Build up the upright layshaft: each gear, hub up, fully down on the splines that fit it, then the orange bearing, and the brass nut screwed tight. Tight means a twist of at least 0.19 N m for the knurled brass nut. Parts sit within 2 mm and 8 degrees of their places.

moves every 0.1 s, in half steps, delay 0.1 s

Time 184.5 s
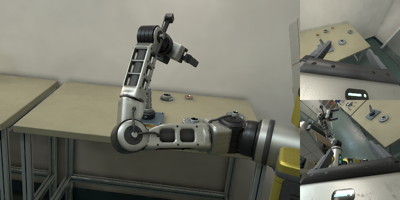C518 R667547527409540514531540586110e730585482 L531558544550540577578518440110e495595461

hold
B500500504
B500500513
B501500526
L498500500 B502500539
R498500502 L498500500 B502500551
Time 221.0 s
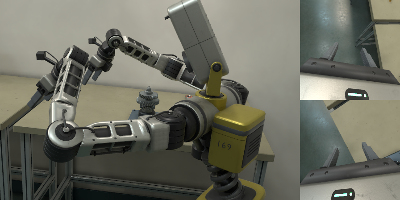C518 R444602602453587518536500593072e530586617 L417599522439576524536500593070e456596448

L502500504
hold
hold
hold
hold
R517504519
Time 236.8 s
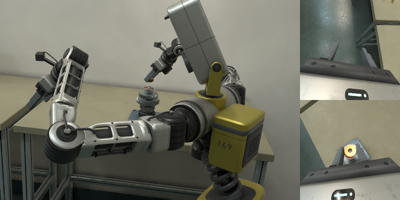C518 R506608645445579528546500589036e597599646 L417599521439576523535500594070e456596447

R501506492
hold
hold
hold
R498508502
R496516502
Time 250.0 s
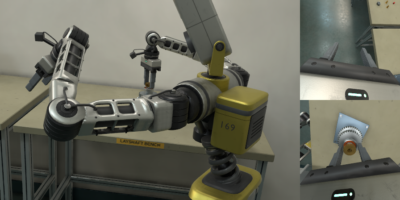C518 R508615643500600500454500589047e578578646 L417584521439576523535500594070e456580447

R500500500500392500500e498498500
R500500500500392500500
R500500500500392500500
R500500500500392500500
R500500500500392500500
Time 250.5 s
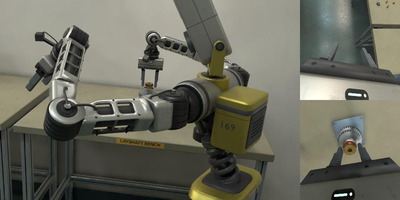C518 R508615643500600500400500495047e578578646 L417584521439576523535500594070e456580447

R500500500500394500500
R500500500500406500500
R500500500500424500500e498496500
R500500500500456500500
hold
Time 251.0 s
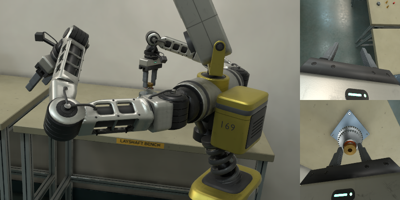C518 R508615643500600500438500422047e577579646 L417584521439576523535500594070e456580447

hold
hold
R500500500500500500460
R500500500500500500460
R500500500500500500464
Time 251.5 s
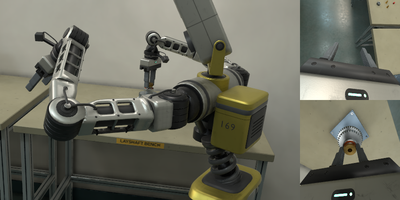C518 R508615642500600500448500415036e578578646 L417584521439576523535500594070e456580446

hold
R500500500500526500500
R500500500500570500500
R500500500500598500500
R500500500500606500500
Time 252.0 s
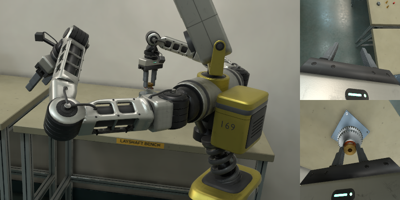C518 R508615643500600500429500430036e578578646 L417584521439576523535500594070e456580447

R500500500500608500500e498496500
R500500500500608500500 Le498508504
R500500500500610500500e498496500
R500500500500610500500
R500500500500608500500
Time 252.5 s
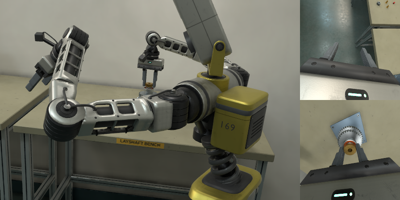C518 R508615643500600500406500535036e578578646 L417584521439576523535500594070e456581447

R498500500500608500500e500492498
R498500500500608500500
R498500500500610500500
R498500500500610500500
R498500500500608500500
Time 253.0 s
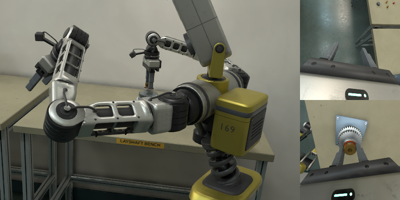C518 R508615642500600500482500598036e578577646 L417584521439576523535500594070e456582447

R498500500500608500500
R498500500500608500500
R498500500500608500500
R498500500500610500500
R498500502500610500500e504492500
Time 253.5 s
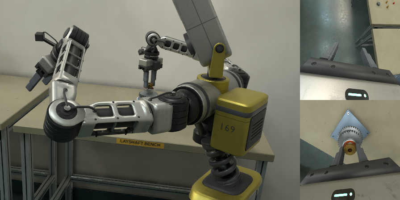C518 R508615642500600500575500567036e578577646 L417584521439576523535500594070e456581447

R498500502500608500500
R498500502502608500500
R500500502502610500500
R500502502500610500500
R500502502500608500500
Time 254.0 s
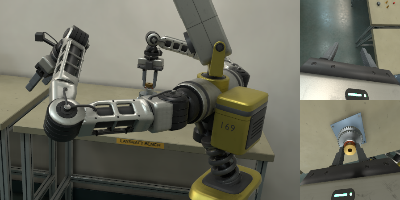C518 R508615642500600500598500480036e578576646 L417584521439576523535500594070e456581447

R500502502500600500500
R500502502500586500500
R500502500500560500500
R500500500500528500500
hold
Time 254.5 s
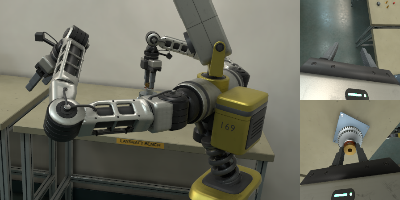C518 R508615642500600500549500413036e578576646 L417584521439576523535500594070e456581447

hold
R500500500500500500514
R500500500500500500511
hold
hold
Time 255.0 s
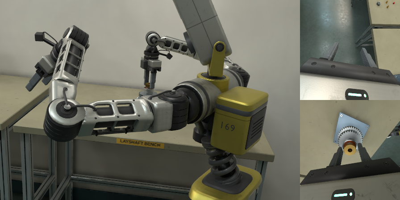C518 R508615642500600500548500412047e578576646 L417584521439576523535500594070e456581447

R500502500500492500500
R500502500500454500500e498496500
R500500500500412500500
R500498500500394500500
R500500500500392500500
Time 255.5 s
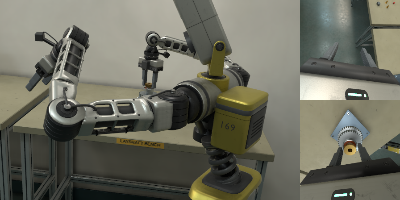C518 R508615642500600500581500441047e578576646 L417584521439576523535500594070e456581447

R500500500500392500500
R500500500500392500500
R500500500500392500500e498498500
R500500502500392500500
R500500502500390502500
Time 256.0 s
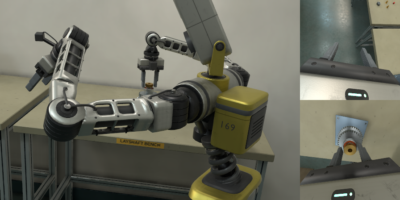C518 R508615642501600500592500539047e578576646 L417584521439576523535500594070e456580447

R500500500500390502500
R500500500500392500500
R500500500500392500500
R498500500500392500500
R500500500500392500500e498498500
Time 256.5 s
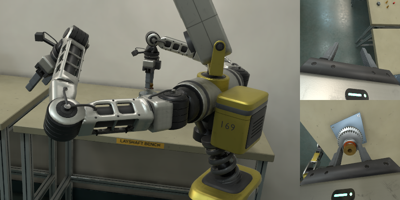C518 R508615643500600500513500599047e578577646 L417584521439576523535500594070e456580447

R500500500500392500500
R500500500500390500500
R500500500500390500500
R500500500500392500500
R500500500500392500500
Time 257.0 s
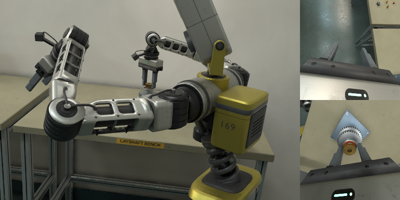C518 R508615643500600500422500562047e577578646 L417584521439576523535500594070e456580447

R500500500500392500500
R500500500500392500500e500498500
R500500500500392500500
R500498500500392500500
R500500500500394500500
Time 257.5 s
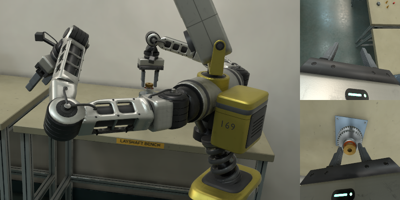C518 R508615643500600500406500465047e578578646 L417584521439576523535500594070e456580447

R500500500500406500500
R500500500500424500500
R500500500500456500500
hold
hold
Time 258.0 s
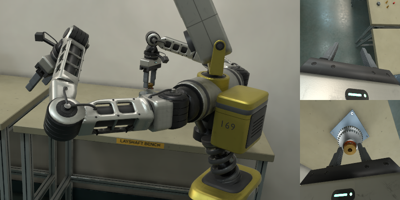C518 R508615643500600500448500415047e577579646 L417584521439576523535500594070e456580447

hold
R500500500500500500460
R500500500500500500460
R500500500500500500460
R500500500500500500490
R500500500500526500490
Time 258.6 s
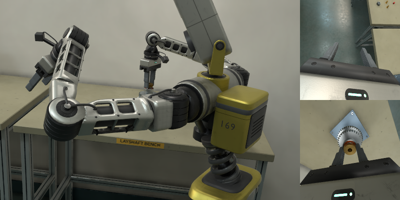C518 R508615643500600500448500415036e577579646 L417584521439576523535500594070e456580447

R500500500500570500490
R500500500500598500500
R500500500500606500500
R500500500500608500500
R500500500500610500500
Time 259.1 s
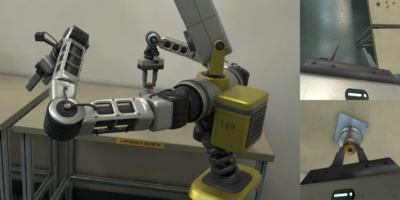C518 R508615643500600500407500463036e577579646 L417584521439576523535500594070e456580447

R500500500500610500500
R500500500500608500500e500496500
R498500500500608500500
R498500500500608500500
R498500500500608500500
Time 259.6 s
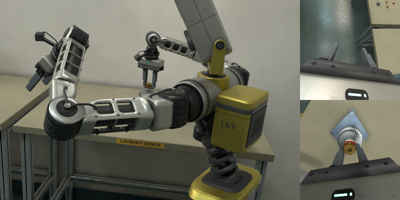C518 R508615643500600500421500561036e577579646 L417584521439576523535500594070e456580446

R498500500500610500500
R498500500500610500500e500496500
R498500500500608500500
R498500500500608500500
R498500500500610500500
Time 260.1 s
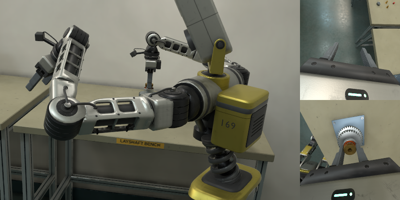C518 R508615642500600500502500600036e578579646 L417584521439576523535500594070e457580446

R498500502500610500500e500496500
R498500502500608500500 Le500504500
R498502502502608500500e500496500
R498500502502610500500 Le498506504
R498502502500610500500e500494500
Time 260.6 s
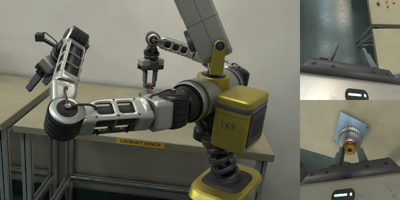C518 R508615642500600500591500541036e577578646 L417584521439576523535500594070e457579446

R498502502500610500500
R500502502502608500500
R500502502500608500500
R500502502500602500500
R500502502500588500500
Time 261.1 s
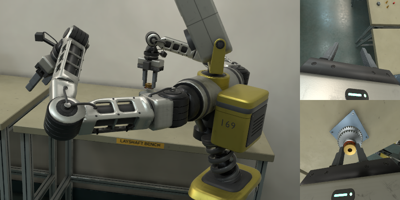C518 R508615642500600500582500443036e578578646 L417584521439576523535500594070e457580446

R500502502500560500500
R500502502500526500500
hold
hold
R500502502500500500514
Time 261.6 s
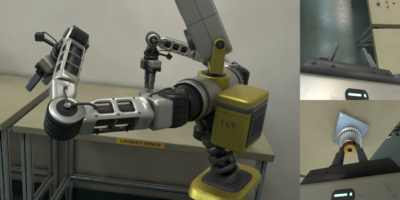C518 R508615642500600500548500412036e578578646 L417584521439576523535500594070e457580446

R500502502500500500511
R500500500
hold
R500498498500492500500
R500500500500454500500
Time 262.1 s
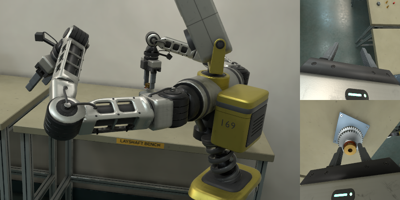C518 R508615643500600500549500413047e578578646 L417584521439576523535500594070e457580446

R500500500500414500500e498496500
R500500500500396500500 Le500502502
R500500500500392500500e498500500
R500500500500390500500 Le498504506
R500500500500390502500e500498500
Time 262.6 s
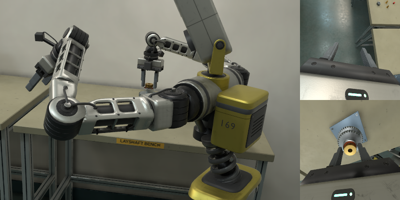C518 R508615643500600500598500478047e578578646 L417584521439576523535500594070e457579446

R500500500500392500500
R500498500502392500500
R500500500500392500500
R500500500500392500500
R500500500500390502500
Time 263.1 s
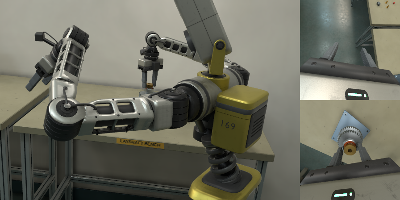C518 R508615643500600500569500573047e577578646 L417584521439576523535500594070e456580447

R500500500500390500500
R500500500500392500500e498498500
R500500500500392500500
R500500500500392500500
R500500500500392500500
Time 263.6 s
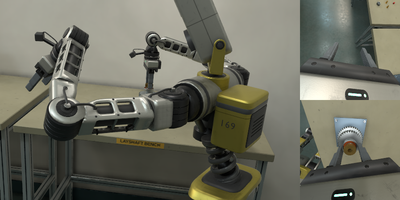C518 R508615643500600500472500596047e578579646 L417584521439576523535500594070e456580446

R500500500500392500500
R500500500500392500500
R500500500500390500500
R500500500500390500500e498496500
R500500500500392500500
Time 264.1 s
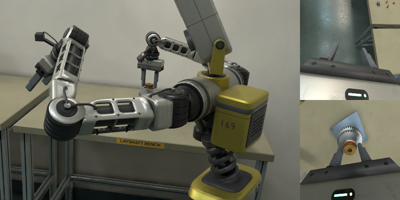C518 R508615643500600500406500535047e577580646 L417584521439576523535500594070e456580446

R500500500500392500500
R500500500500392500500
R500500500500394500500
R500500500500406500500
R500500500500424500500
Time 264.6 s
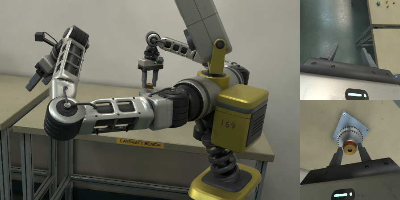C518 R508615642500600500427500432047e578580646 L417584521439576523535500594070e456580446

R500500500500458498500
R500500500500486498500
hold
hold
R500500500500500500460
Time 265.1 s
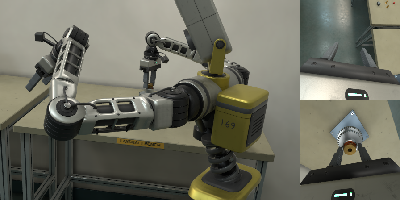C518 R508615642500600500448500414047e577580646 L417584521439576523535500594070e456580446

R500500500500500500460
R500500500500500500490
R500500500500500500490
R500500500500508500490
R500500500500546500500
R500500500500588500500e504494500 Le502500500
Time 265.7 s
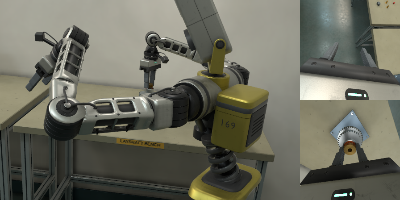C518 R508615643500600500446500416036e577580646 L417584521439576523535500594070e456580446

R500500500500606500500
R500500500500608500500
R500502500500608500500
R500502500500610500500
R500502500500610500500
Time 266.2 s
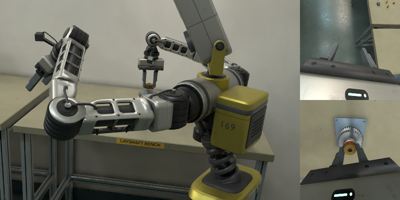C518 R508615643500600500400500493036e577579646 L417584521439576523535500594070e457580446

R500502500500608500500
R498502500500608500500
R498502500500608500500e498496500
R498502500500608500500
R498502500500610500500
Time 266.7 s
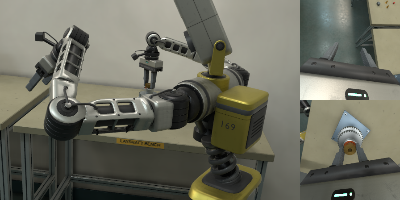C518 R508615643500600500435500576036e578579646 L417584521439576523535500594070e457579446

R498502500500610500500
R498502500500608500500
R498502500500608500500e498496500
R498502500500610500500 Le498506504
R498502500500610500500e500496500
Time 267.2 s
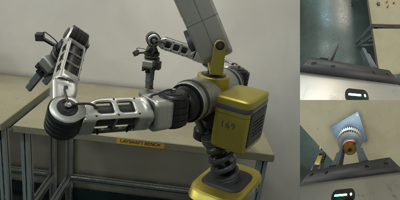C518 R508615642500600500532500595036e578579646 L417584521439576523535500594070e457579446

R498502502500608500500
R498502502500608500500
R498502502500608500500
R498502502500610500500
R500502502500610500500
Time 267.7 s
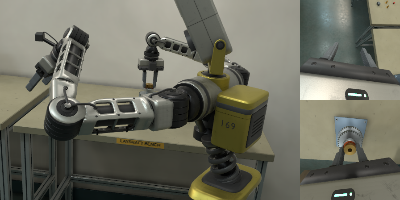C518 R508616642500600500599500511036e578578646 L417584521439576523535500594070e457580446

R500502502500608500500e500496500
R500502502500606500500
R500502502500594500500
R500502502500576500500
R500502500500544500500
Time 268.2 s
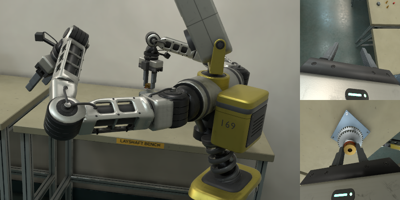C518 R508616642500600500564500423036e578578646 L417584521439576523535500594070e457579446

hold
hold
R500502500500500500500
hold
R500502502500500500514
R500502500500500500511
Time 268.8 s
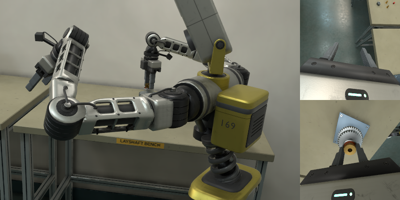C518 R508616642500600500548500412036e578578646 L417584521439576523535500594070e457579446

hold
hold
R500498500500492500500
R500500500500454500500
R500500500500416500500
